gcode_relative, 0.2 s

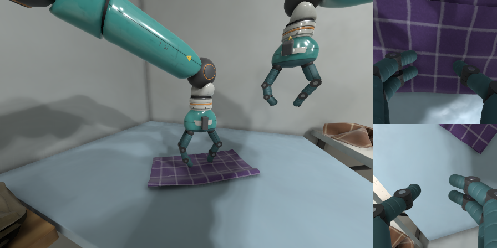R 519 -312 159, -1 -1 -100, 76 65 -2, 36, tips 0 -27 146, 12 26 147, -12 26 147. L 518 -76 -9, 0 -1 -100, 10 -99 1, 46, tips 0 32 145, 12 -31 147, -12 -31 147. Base. Head -5 15. Camera 195 -8 184, 96 -9 -26, -9 -100 0

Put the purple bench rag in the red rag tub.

T1 G91 G1 X0.0 Y-0.5 Z0.0 A0.0 B0.0 C0.0 S36.0
T2 G91 G1 X0.0 Y-0.2 Z-3.5 A0.0 B0.0 C0.0 S45.8
